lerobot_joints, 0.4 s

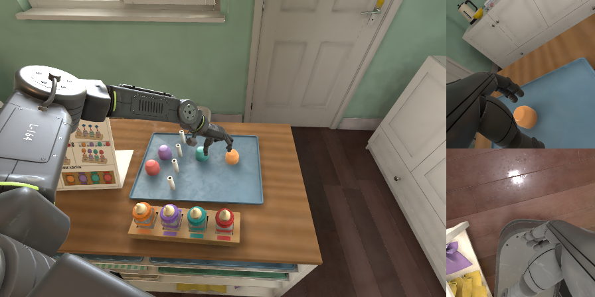R joints 0 27 -72 35 -28 11 -128, 181 -242 505, 47 69 -56, -40 -40 -83, 81, tips 13 -10 103, 18 89 104, 3 90 105, -11 90 102, -24 88 86. L joints 90 47 -124 80 126 -25 -42, 574 233 911, -2 0 -100, -64 77 1, 66, tips 13 0 105, 20 -79 105, 6 -78 105, -9 -34 55, -18 -33 50. Torso joints 800. Base. Head 22 48. Camera 126 30 1469, 62 25 -74, 38 -93 0
{"right_j1.pos": 0.2, "right_j2.pos": 26.7, "right_j3.pos": -71.7, "right_j4.pos": 35.1, "right_j5.pos": -28.2, "right_j6.pos": 11.3, "right_j7.pos": -127.7, "right_grip.pos": 100, "right_thumb_x.pos": 12.6, "right_thumb_y.pos": -10.4, "right_thumb_z.pos": 103.3, "right_index_x.pos": 17.7, "right_index_y.pos": 89.0, "right_index_z.pos": 104.3, "right_middle_x.pos": 3.3, "right_middle_y.pos": 89.6, "right_middle_z.pos": 105.3, "right_ring_x.pos": -10.5, "right_ring_y.pos": 89.9, "right_ring_z.pos": 102.2, "right_little_x.pos": -23.7, "right_little_y.pos": 87.9, "right_little_z.pos": 85.7, "left_j1.pos": 90.5, "left_j2.pos": 46.8, "left_j3.pos": -124.1, "left_j4.pos": 80.1, "left_j5.pos": 125.5, "left_j6.pos": -25.1, "left_j7.pos": -41.7, "left_grip.pos": 82, "left_thumb_x.pos": 12.8, "left_thumb_y.pos": 0.1, "left_thumb_z.pos": 104.6, "left_index_x.pos": 20.1, "left_index_y.pos": -78.6, "left_index_z.pos": 105.1, "left_middle_x.pos": 5.7, "left_middle_y.pos": -78.4, "left_middle_z.pos": 105.2, "left_ring_x.pos": -8.6, "left_ring_y.pos": -34.1, "left_ring_z.pos": 55.2, "left_little_x.pos": -18.1, "left_little_y.pos": -32.7, "left_little_z.pos": 49.9, "t1.pos": 800.1, "forward.pos": 0.0, "left.pos": 0.0, "turn_left.pos": 0.0, "pan.pos": 22.1, "tilt.pos": 48.0}

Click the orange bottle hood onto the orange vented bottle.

{"right_j1.pos": 0.2, "right_j2.pos": 26.9, "right_j3.pos": -71.8, "right_j4.pos": 35.5, "right_j5.pos": -28.2, "right_j6.pos": 11.1, "right_j7.pos": -127.6, "right_grip.pos": 100, "right_thumb_x.pos": 12.5, "right_thumb_y.pos": -10.3, "right_thumb_z.pos": 103.3, "right_index_x.pos": 17.8, "right_index_y.pos": 89.0, "right_index_z.pos": 104.3, "right_middle_x.pos": 3.3, "right_middle_y.pos": 89.6, "right_middle_z.pos": 105.3, "right_ring_x.pos": -10.6, "right_ring_y.pos": 89.9, "right_ring_z.pos": 102.2, "right_little_x.pos": -23.7, "right_little_y.pos": 87.8, "right_little_z.pos": 85.8, "left_j1.pos": 95.8, "left_j2.pos": 26.1, "left_j3.pos": -148.4, "left_j4.pos": 70.3, "left_j5.pos": 86.2, "left_j6.pos": -6.3, "left_j7.pos": 41.8, "left_grip.pos": 82, "left_thumb_x.pos": 13.3, "left_thumb_y.pos": 0.0, "left_thumb_z.pos": 104.6, "left_index_x.pos": 20.1, "left_index_y.pos": -78.5, "left_index_z.pos": 105.2, "left_middle_x.pos": 5.7, "left_middle_y.pos": -78.5, "left_middle_z.pos": 105.2, "left_ring_x.pos": -8.7, "left_ring_y.pos": -34.0, "left_ring_z.pos": 54.4, "left_little_x.pos": -17.8, "left_little_y.pos": -32.7, "left_little_z.pos": 49.9, "t1.pos": 799.6, "forward.pos": 0.0, "left.pos": 0.1, "turn_left.pos": 0.0, "pan.pos": 22.2, "tilt.pos": 48.0}
